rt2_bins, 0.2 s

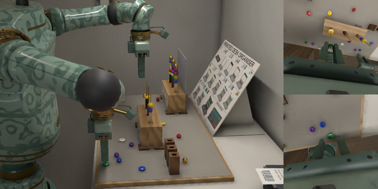R 311 -166 856, 1 0 -100, 1 -100 0, 36. L 442 85 1029, 1 1 -100, 1 -100 -1, 15. Camera 348 -1192 1412, 7 94 -34, 100 -8 -1

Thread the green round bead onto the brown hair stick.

0 128 128 128 128 128 128 171 138 98 138 128 128 128 255
